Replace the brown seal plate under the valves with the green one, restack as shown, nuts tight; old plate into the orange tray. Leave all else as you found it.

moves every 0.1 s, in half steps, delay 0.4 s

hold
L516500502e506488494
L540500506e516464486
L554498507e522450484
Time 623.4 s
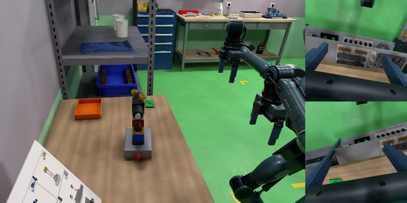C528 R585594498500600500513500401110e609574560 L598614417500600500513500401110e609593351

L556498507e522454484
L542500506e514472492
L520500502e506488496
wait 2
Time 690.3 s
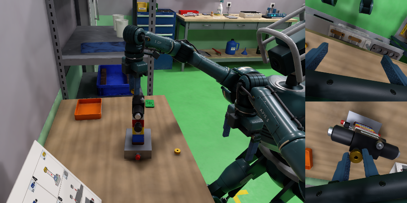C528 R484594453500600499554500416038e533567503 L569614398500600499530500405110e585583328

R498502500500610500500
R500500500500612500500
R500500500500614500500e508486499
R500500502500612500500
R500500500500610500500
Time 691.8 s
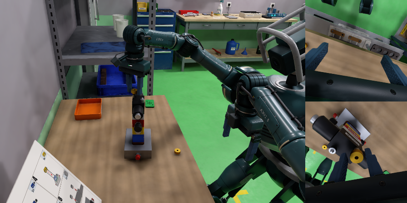C528 R484594453500600500427500569036e537560502 L569614398500600500530500405110e585583328

R500498500500612502500
R502500500502614500500
R500502500500612500500
R498500500500612500500
R500500500500612500500
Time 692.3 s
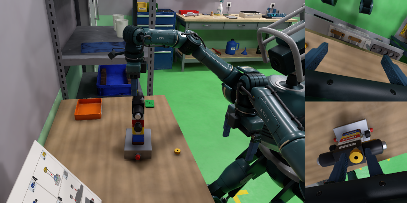C528 R484594453500600499521501598036e539556501 L569614398500600499530500405110e585583328

R500500500500614500500
R500500500500606500464
R500498500500564500500
R500498500500518500500
R502496500500488500500
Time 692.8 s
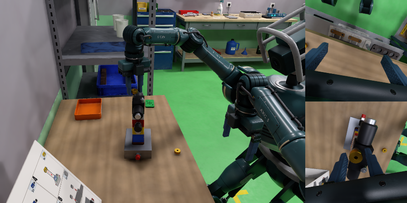C528 R484594453500600500595500532036e541554499 L569614398500600499530500405110e585583328

R502496500500470500500
R502496500500438500500
R502496500500408500500
R502496500500394500500
R502496500500392500500
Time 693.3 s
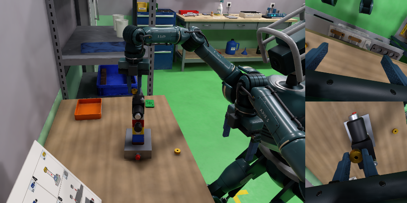C528 R484594453500600500600500501024e541553499 L569614398500600499530500405110e585583328

R502496500500390500500
R502496500500390500500
R502496500500390500500
R502494500500390500500
R502494498500390500500
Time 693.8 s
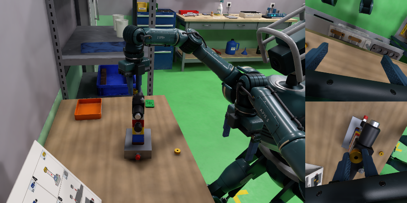C528 R484594453500600499556501583024e539557501 L569614398500600500530500405110e585583328

R502494498500390500500
R502494498500388500500e496506497
R502494498500388500500
R502494498500390500500
R502494498500390500500
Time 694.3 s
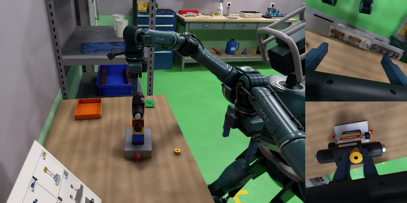C528 R484594453500600500470500595024e536561502 L569614398500600499530499405110e585583328

R502494498500390500500
R502494498500390500500
R502494498500390500500e498502498
R502494498500390500500
R502494498500390500500
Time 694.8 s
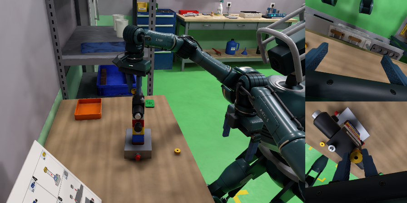C528 R484594453500600500403500524024e535563503 L569614398500600499530499405110e585583328

R502494498500390500500
R502494498500390500500
R502494498500388498500
R502494498500390500500
R502498498500392500500e498502500
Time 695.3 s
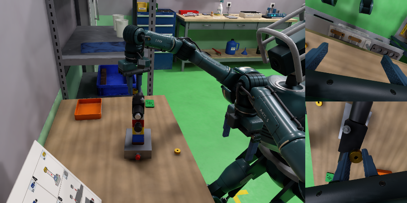C528 R484594453500600500435500424024e534565503 L569614398500600499530499405110e585583328

R500504500502390500500
R500502500502398500500
R500496500500434500500
R500492502
R500494500
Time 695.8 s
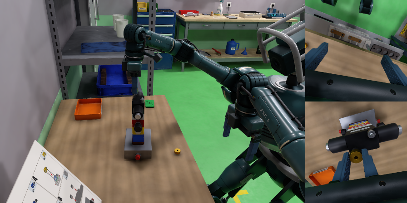C528 R484593453500600499521499402024e533567503 L569614398500600499530500405110e585583328

hold
hold
hold
R500474498502504500500
R503452492502508500500
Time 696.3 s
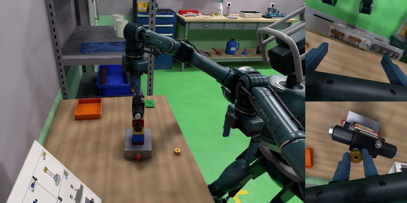C528 R484592453500600499557500418024e533567502 L569614398500600499530500405110e585583328

R514448474500516500500
R526460454500524500500e515470458
R538480433500532500500
R546502420500534500500e512482465
R546526418500536500500e509488473
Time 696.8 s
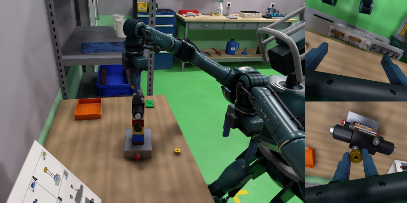C528 R485586452500600500554500416024e534564497 L569614398500600499530500405110e585583328

R545540424498536500500e504496478
R542556428498536500500
R539566436498536500500
R534574445498536500500
R528580452498536500500
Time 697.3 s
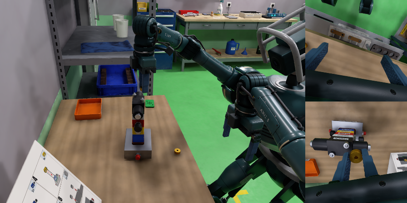C528 R496587431500600500523500403024e537559488 L569614398500600499530500405110e585583328

R525586458500536498500
R522590463500536498500
R517592470498536500500
R514596476498536500500
R512596480500536500500
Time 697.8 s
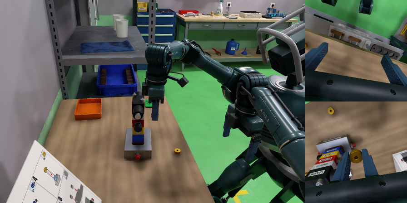C528 R504605417500600500492500400024e534565484 L569614398500600499530500405110e585583328

R511596484500536500500
R508596489500536502500
R507596493500534500500
R505590497500528500500
R500578498498522500500
